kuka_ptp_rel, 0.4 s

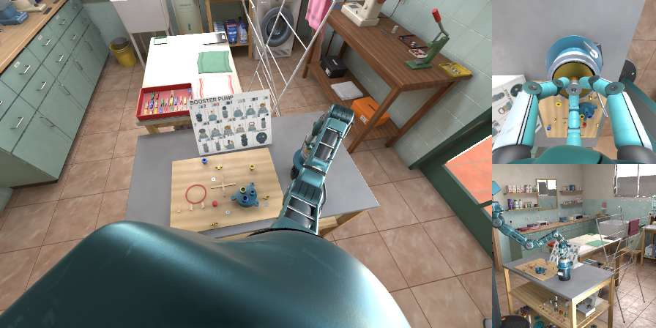R joints -6 42 75 7 -78 171, 650 68 247, 0 0 -100, -96 -27 0, 19, tips 0 -17 152, 16 9 152, -16 9 152. Torso joints 764. Base. Head 34 57. Camera 88 39 866, 45 31 -84, 56 -83 0

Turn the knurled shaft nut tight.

PTP_REL {A1 2.24, A2 1.16, A3 -2.56, A4 11.81, A5 -2.47, A6 -16.94}
GRIP(19.7)
SET_thumb({thumb_x 0.0, thumb_y -12.4, thumb_z 5.3})
SET_index({index_x 16.0, index_y 9.0, index_z 8.9})
SET_middle({middle_x -16.4, middle_y 9.4, middle_z 8.5})
